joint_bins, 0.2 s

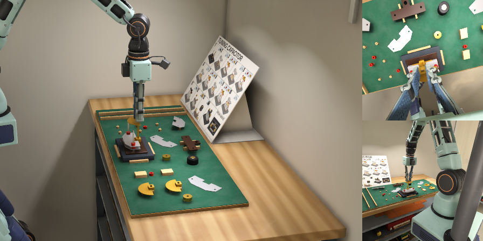R joints 7 24 -17 107 9 50 -15, 464 -167 143, 0 -1 -100, -22 -97 0, 17. Torso joints 377. Base. Camera -244 -1776 851, 44 81 -38, 89 -46 3

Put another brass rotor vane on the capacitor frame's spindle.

127 127 128 130 128 127 129 26 128 128 128 128
